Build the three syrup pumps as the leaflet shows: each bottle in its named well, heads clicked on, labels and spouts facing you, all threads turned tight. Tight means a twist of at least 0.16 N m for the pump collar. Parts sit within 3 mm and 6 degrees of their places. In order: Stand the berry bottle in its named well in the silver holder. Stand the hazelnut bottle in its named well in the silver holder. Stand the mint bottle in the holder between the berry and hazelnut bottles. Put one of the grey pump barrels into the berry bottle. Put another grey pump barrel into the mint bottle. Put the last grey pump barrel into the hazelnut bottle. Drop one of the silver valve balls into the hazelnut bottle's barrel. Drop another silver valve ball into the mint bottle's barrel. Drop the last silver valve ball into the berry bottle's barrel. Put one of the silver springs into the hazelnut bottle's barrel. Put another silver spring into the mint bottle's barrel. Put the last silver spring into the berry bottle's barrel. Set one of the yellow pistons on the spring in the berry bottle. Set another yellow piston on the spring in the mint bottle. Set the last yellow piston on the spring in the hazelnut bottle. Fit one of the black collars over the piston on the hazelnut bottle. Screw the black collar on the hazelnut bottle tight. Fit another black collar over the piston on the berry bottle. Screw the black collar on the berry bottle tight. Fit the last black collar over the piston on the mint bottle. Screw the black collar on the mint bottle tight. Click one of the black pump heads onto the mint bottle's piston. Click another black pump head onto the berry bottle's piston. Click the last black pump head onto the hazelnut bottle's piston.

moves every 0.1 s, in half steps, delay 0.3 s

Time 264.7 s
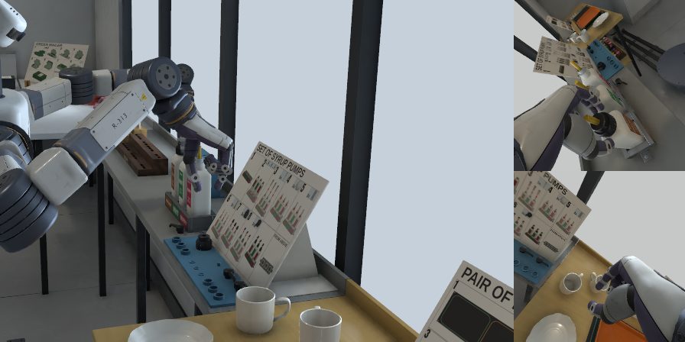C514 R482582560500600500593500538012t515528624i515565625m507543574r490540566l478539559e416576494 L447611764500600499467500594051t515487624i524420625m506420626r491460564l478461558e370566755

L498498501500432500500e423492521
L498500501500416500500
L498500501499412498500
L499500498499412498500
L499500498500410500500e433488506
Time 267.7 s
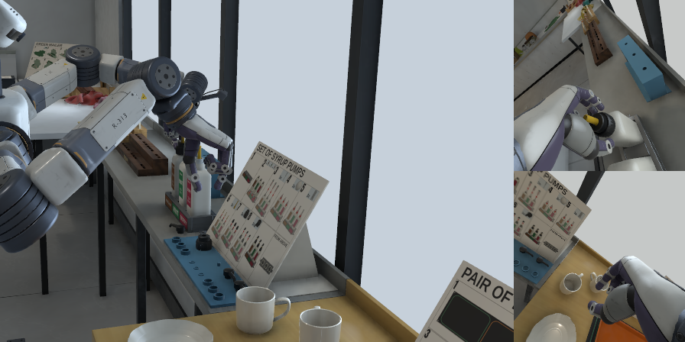C514 R482582560500600500593500538012t515528624i515565625m507543574r490540566l478539559e416576494 L447611764500600500549499413051t515487624i524420625m506420626r491460566l479461559e377551748

Lt499498500l500500501
Lt500493499i500503500m500503500l500500501
Lt502475493i499509498m500509497r500500497l500500498
Lt504461484i498517495m500517493
Li498518495m500518493l501500497
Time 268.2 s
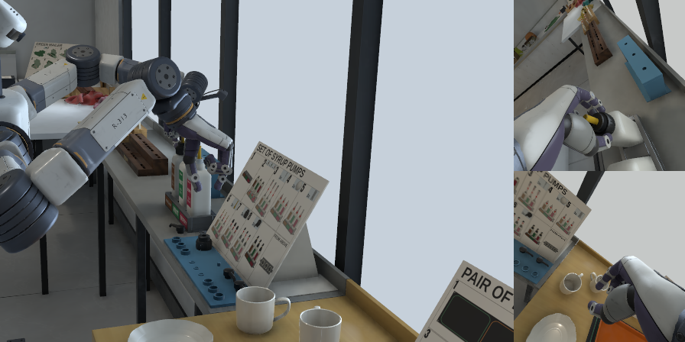C514 R482582560500600500593500538012t515528624i515565625m507543574r490540566l478539559e416576494 L447611764500600500549499413036t516479624i524427625m506427625r490460566l479461560e377551748

Lt503463485i498520494m499520492r500500497l501499497
L500500500500502500500t503466487i498519495m499519493
L500502500500516500500t502469489i498517496m499517494r500500497l500500498
L498504501500532500500t502473491i498514497m500515495r500499497l500500498e476492509
L498504501500554500500t501476493i499512497m500513496l500500498
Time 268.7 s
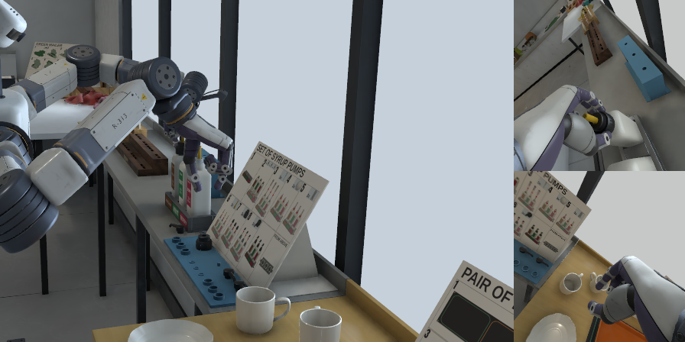C514 R482582560500600500593500538012t515528624i515565625m507543574r490540566l478539559e416576494 L447611764500600500549500413031t516474624i524428625m506427625r490460562l479460556e377551748

L498504501500570500500t501479494i499511498m500512497r500499497l500499498
L498504501500580500500t500480495i499510498m500510497l500499498
L499504502500582500500t500481495i499509498r500499498e427508528
L501504502500582500500l500499499
L501504502500582500500t501480494r500499499l500499499
